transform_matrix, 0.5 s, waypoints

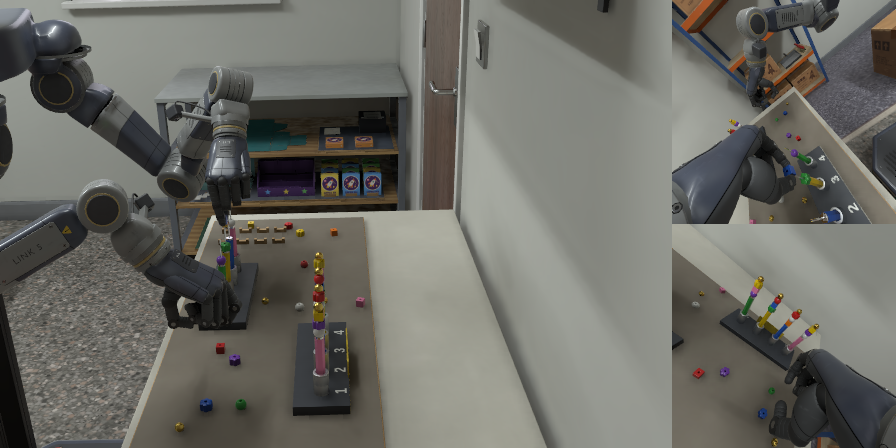R 423 -318 890, 0 0 -100, 100 1 0, 14, tips 17 26 106, 17 68 108, 7 44 74, -10 40 66, -21 39 59. L 417 -29 953, 0 0 -100, 0 100 0, 3, tips 15 -34 124, 16 -58 126, 6 -44 65, -10 -42 58, -22 -41 52. Base. Camera 631 -1271 1462, -1 92 -39, 100 0 -3
right matrix: -0.007 1.000 -0.001 0.423 1.000 0.007 0.003 -0.318 0.003 -0.001 -1.000 0.890; gripper: 0.014; thumb: 0.017 0.026 0.106; index: 0.017 0.068 0.108; middle: 0.007 0.044 0.074; ring: -0.010 0.040 0.066; little: -0.021 0.039 0.059
left matrix: -1.000 -0.001 -0.002 0.417 -0.001 1.000 -0.002 -0.029 0.002 -0.002 -1.000 0.953; gripper: 0.003; thumb: 0.015 -0.034 0.124; index: 0.016 -0.058 0.126; middle: 0.006 -0.044 0.065; ring: -0.010 -0.042 0.058; little: -0.022 -0.041 0.052
base: 0.000 0.000 0.000

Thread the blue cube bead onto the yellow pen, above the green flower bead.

right thumb: 0.017 0.027 0.106; middle: 0.007 0.044 0.073
left matrix: -1.000 -0.001 -0.002 0.417 -0.001 1.000 -0.004 -0.027 0.002 -0.004 -1.000 0.926; gripper: 0.000; thumb: 0.016 -0.041 0.122; index: 0.017 -0.051 0.124; ring: -0.010 -0.041 0.058; little: -0.021 -0.041 0.052
